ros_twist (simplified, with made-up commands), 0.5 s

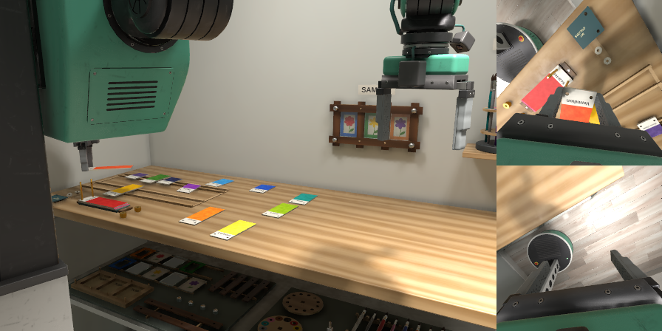R 363 -448 321, 0 0 -100, 0 -100 0, 110. L 257 659 114, -2 -7 -100, 56 83 -7, 57. Base. Camera -258 -757 424, 64 73 -22, 75 -66 -1

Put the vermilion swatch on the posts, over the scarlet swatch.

right_twist: {linear: {x: -0.001, y: 0.000, z: 0.000}, angular: {x: 0.00, y: 0.00, z: 0.00}}
right_gripper: {position: 0.110}
left_twist: {linear: {x: -0.040, y: -0.094, z: -0.015}, angular: {x: -0.12, y: -0.07, z: -1.16}}
left_gripper: {position: 0.048}
cmd_vel: {linear: {x: 0.000, y: 0.000}, angular: {z: 0.000}}
